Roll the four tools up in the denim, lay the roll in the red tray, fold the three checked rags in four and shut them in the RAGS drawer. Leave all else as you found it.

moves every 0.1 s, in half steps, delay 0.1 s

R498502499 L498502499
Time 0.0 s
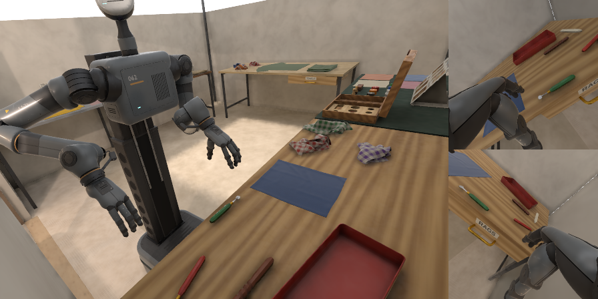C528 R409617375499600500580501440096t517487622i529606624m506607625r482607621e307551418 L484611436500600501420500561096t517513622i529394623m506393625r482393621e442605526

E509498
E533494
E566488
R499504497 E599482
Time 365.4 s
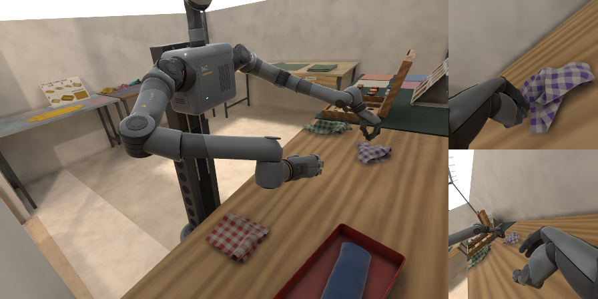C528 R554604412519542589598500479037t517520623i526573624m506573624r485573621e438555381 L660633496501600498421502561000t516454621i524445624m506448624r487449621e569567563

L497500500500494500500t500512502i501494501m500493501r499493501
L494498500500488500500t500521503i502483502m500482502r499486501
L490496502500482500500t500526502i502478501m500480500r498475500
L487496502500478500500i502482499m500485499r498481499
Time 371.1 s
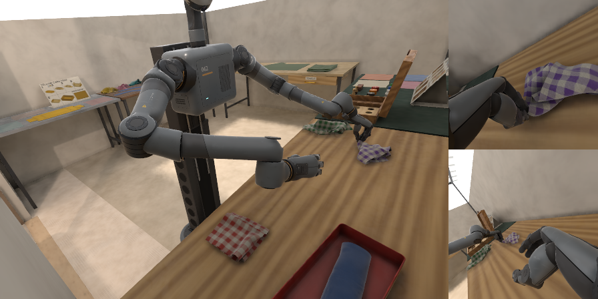C528 R554604412519542589598500479037t517520623i526573624m506573624r485573621e438555381 L652636497502600500403502524000t514460623i524452624m506451625r487453621e563575565

L497470500500508497500
L499478502
L500490500500502500500
L500498500
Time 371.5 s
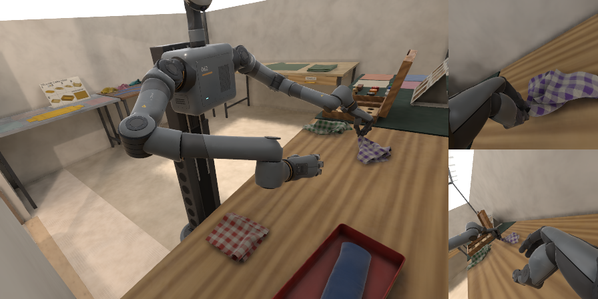C528 R554604412519542589598500479037t517520623i526573624m506573624r485573621e438555381 L652628497503600499404504529000t514460623i524453624m506451625r487453621e563572569

hold
hold
L497488497500504500500
L492470494498508499500e507480514
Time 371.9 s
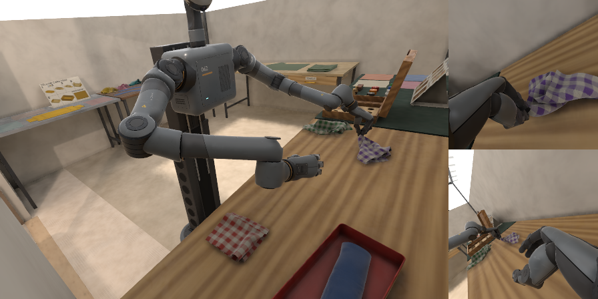C528 R554604412519542589598500479037t517520623i526573624m506573624r485573621e438555381 L652628497503600499405503530000t514460623i524453624m506451625r487453621e563572569

L488450487500512497500
L483438483500514497500
L481432479497516497500
L478434479497518497500
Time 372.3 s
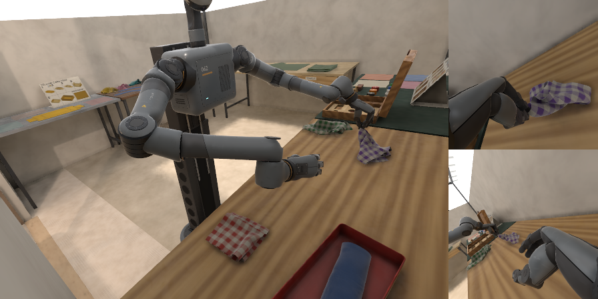C528 R554604412519542589598500479037t517520623i526573624m506573624r485573621e438555381 L649616494505600498408505538000t514460623i523453624m506451625r487453621e565567572

L477436478500518497500
R500502500 L477438475500516497500
L474438472497516497500
L469440471497518497500
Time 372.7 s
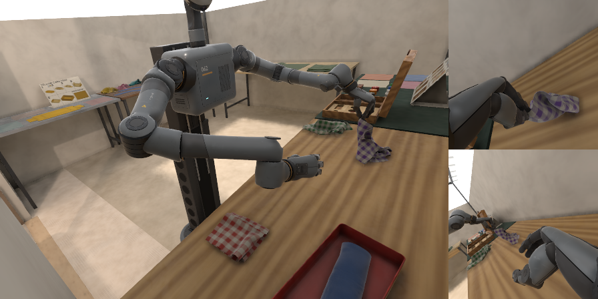C528 R554604412519542589598500479037t517520623i526573624m506573624r485573621e438555381 L644601489507600496413508549000t514460623i523453624m506451625r487453621e566562575

L469440471497518497500
L468440470497518497500
L466442469497518497500e510470503
L466444466497518497500e510474501
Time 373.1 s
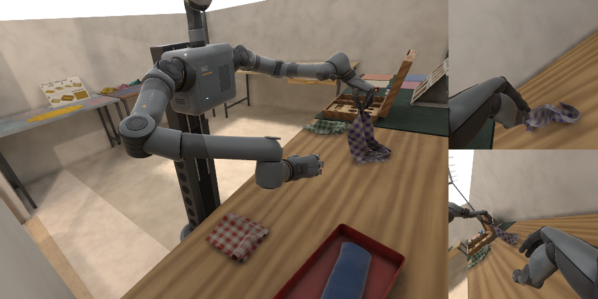C528 R554604412519542589598500479037t517520623i526573624m506573624r485573621e438555381 L637588482509599493421511560000t514460623i523453624m506451625r487453621e567557577

L463446466498520499500
L463446466498520499500
L463446466497520497500
L463448466496520499500
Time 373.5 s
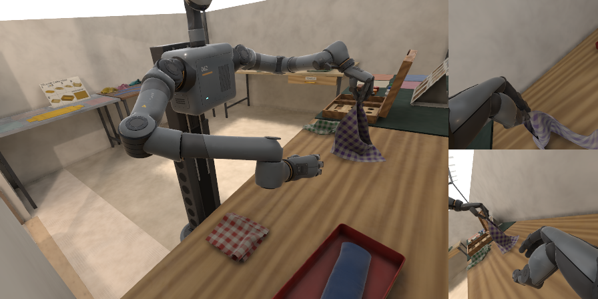C528 R554604412519542589598500479037t517520623i526573624m506573624r485573621e438555381 L629576474509599490431513571000t514460623i524453624m506451625r487453621e569552576

L460450466497522500500
L460450464496522502500
L460452464495522503500
L457454464493524505500
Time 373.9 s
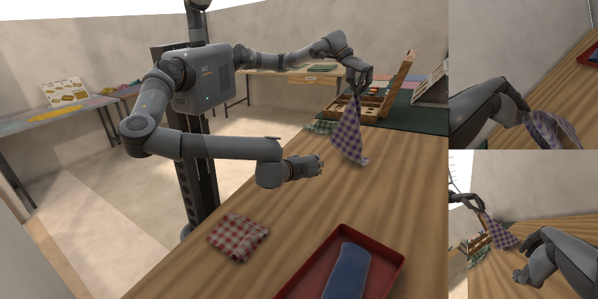C528 R554604412519542589598500479037t517520623i526573624m506573624r485573621e438555381 L621565467507599486443516581000t514460623i524453624m506451625r487453621e572549574

L457456464493526505500
L457458464495524506500t506475489m500506497
L466466469496520505500
L475476477497514503500
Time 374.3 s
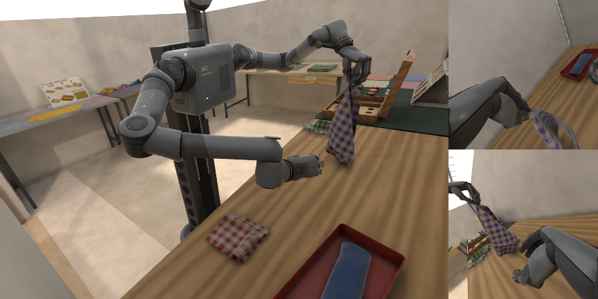C528 R554604412519542589598500479037t517520623i526573624m506573624r485573621e438555381 L612555459501598481458517589000t514460623i524452624m506453624r487453621e575548569

L486490488497508503500
hold
hold
hold
